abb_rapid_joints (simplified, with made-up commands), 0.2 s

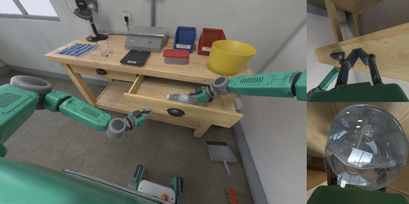R joints 95 20 47 71 -12 -36 -90, 597 -78 193, 0 67 -74, -100 0 0, 79. L joints 69 45 61 126 -31 57 -75, 453 121 201, 80 -49 -35, 52 85 0, 0. Torso joints 240. Base. Head 14 49. Camera 120 20 691, 64 16 -75, 25 -97 0
T_ROB_R: MoveAbsJ [95.1,19.5,46.5,71.4,-11.6,-35.6,-90.5], v10, fine, tool0;
T_ROB_R: g_MoveTo 79.2;
T_ROB_L: MoveAbsJ [69.1,45.4,61.2,126.4,-31.1,57.5,-74.8], v10, fine, tool0;
T_ROB_L: g_MoveTo 0.0;
Set_torso [239.8];
Set_base [0.0,0.0,0.0];
Set_head [14.2,48.6];

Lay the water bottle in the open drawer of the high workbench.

T_ROB_R: MoveAbsJ [98.2,20.2,46.0,73.9,-11.5,-35.9,-88.8], v150, fine, tool0;
T_ROB_R: g_MoveTo 87.9;
T_ROB_L: MoveAbsJ [69.1,45.5,61.2,126.5,-31.2,57.5,-74.8], v10, fine, tool0;
Set_base [0.2,0.1,0.0];
